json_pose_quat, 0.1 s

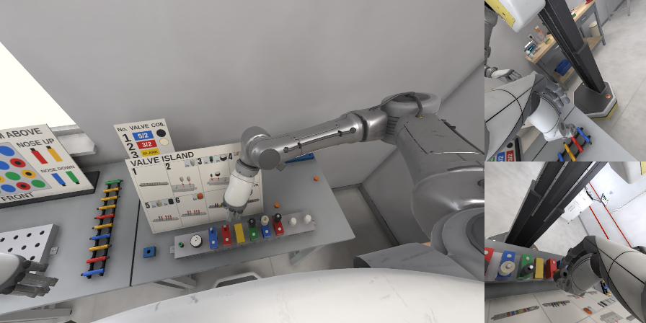R 367 -40 158, 10 15 -98, -85 52 0, 17, tips 16 34 134, 25 66 136, 6 67 135, -11 47 60. L 256 464 202, 0 0 -100, 36 93 0, 45, tips 14 -20 134, 26 -81 136, 6 -81 135, -11 -44 71. Base. Head -11 54. Camera 126 -12 753, 57 -11 -81, -19 -98 0
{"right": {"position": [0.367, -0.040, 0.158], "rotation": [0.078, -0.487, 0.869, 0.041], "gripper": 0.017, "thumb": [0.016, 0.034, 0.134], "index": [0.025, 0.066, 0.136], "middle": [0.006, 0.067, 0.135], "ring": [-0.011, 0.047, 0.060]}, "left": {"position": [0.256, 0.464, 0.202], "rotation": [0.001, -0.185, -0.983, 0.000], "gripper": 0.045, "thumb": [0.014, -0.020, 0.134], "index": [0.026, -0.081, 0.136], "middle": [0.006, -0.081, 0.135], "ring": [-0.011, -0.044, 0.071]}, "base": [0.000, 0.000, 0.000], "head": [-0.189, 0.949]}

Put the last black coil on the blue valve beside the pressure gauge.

{"right": {"position": [0.352, 0.012, 0.160], "rotation": [0.080, -0.487, 0.869, 0.044], "gripper": 0.002, "thumb": [0.017, 0.054, 0.127], "index": [0.023, 0.055, 0.131], "middle": [0.006, 0.059, 0.131]}, "left": {"thumb": [0.013, -0.020, 0.134], "index": [0.026, -0.082, 0.136], "middle": [0.006, -0.082, 0.135]}, "base": [0.000, 0.000, 0.001], "head": [-0.188, 0.948]}
